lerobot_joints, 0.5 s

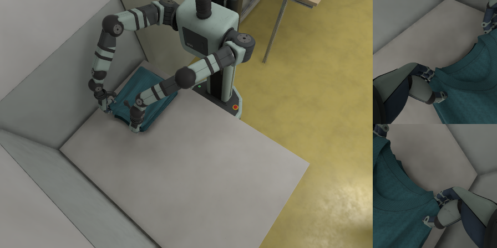R joints 117 14 6 72 10 -33 -17, 587 -278 72, -42 3 -91, 91 1 -42, 37, tips 12 15 104, 18 64 105, 4 64 105, -10 65 102. L joints 104 -15 38 51 31 -31 7, 582 -89 70, -39 -29 -87, -91 -1 41, 35, tips 12 -16 105, 18 -63 105, 3 -63 105, -11 -64 102. Torso joints 719. Base. Camera 698 488 1154, -23 -30 -93, -60 79 -11
{"right_j1.pos": 117.4, "right_j2.pos": 14.1, "right_j3.pos": 6.3, "right_j4.pos": 71.8, "right_j5.pos": 9.9, "right_j6.pos": -32.7, "right_j7.pos": -16.9, "right_grip.pos": 45, "right_thumb_x.pos": 12.4, "right_thumb_y.pos": 14.8, "right_thumb_z.pos": 104.2, "right_index_x.pos": 17.5, "right_index_y.pos": 63.9, "right_index_z.pos": 105.5, "right_middle_x.pos": 3.7, "right_middle_y.pos": 64.1, "right_middle_z.pos": 105.2, "right_ring_x.pos": -10.4, "right_ring_y.pos": 64.6, "right_ring_z.pos": 102.3, "left_j1.pos": 104.1, "left_j2.pos": -15.0, "left_j3.pos": 38.5, "left_j4.pos": 50.9, "left_j5.pos": 30.8, "left_j6.pos": -31.2, "left_j7.pos": 6.6, "left_grip.pos": 43, "left_thumb_x.pos": 12.3, "left_thumb_y.pos": -15.6, "left_thumb_z.pos": 104.6, "left_index_x.pos": 17.5, "left_index_y.pos": -63.4, "left_index_z.pos": 105.3, "left_middle_x.pos": 3.4, "left_middle_y.pos": -62.8, "left_middle_z.pos": 105.1, "left_ring_x.pos": -10.7, "left_ring_y.pos": -63.9, "left_ring_z.pos": 102.0, "t1.pos": 719.4, "forward.pos": 0.0, "left.pos": 0.0, "turn_left.pos": 0.0}

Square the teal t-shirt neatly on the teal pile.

{"right_j1.pos": 120.5, "right_j2.pos": 15.4, "right_j3.pos": 6.2, "right_j4.pos": 77.4, "right_j5.pos": 9.1, "right_j6.pos": -25.1, "right_j7.pos": -17.1, "right_grip.pos": 57, "right_thumb_x.pos": 12.2, "right_thumb_y.pos": 10.7, "right_thumb_z.pos": 104.2, "right_index_x.pos": 17.6, "right_index_y.pos": 68.1, "right_index_z.pos": 105.5, "right_middle_x.pos": 3.6, "right_middle_y.pos": 68.2, "right_middle_z.pos": 105.1, "right_ring_x.pos": -10.5, "right_ring_y.pos": 68.2, "right_ring_z.pos": 102.3, "left_j1.pos": 106.8, "left_j2.pos": -14.3, "left_j3.pos": 39.2, "left_j4.pos": 56.6, "left_j5.pos": 30.9, "left_j6.pos": -24.4, "left_j7.pos": 7.3, "left_grip.pos": 53, "left_thumb_x.pos": 12.2, "left_thumb_y.pos": -12.3, "left_thumb_z.pos": 104.6, "left_index_x.pos": 17.6, "left_index_y.pos": -66.4, "left_index_z.pos": 105.3, "left_middle_x.pos": 3.3, "left_middle_y.pos": -66.5, "left_middle_z.pos": 105.3, "left_ring_x.pos": -10.8, "left_ring_y.pos": -66.8, "left_ring_z.pos": 102.0, "t1.pos": 719.4, "forward.pos": 0.2, "left.pos": 0.0, "turn_left.pos": 0.0}
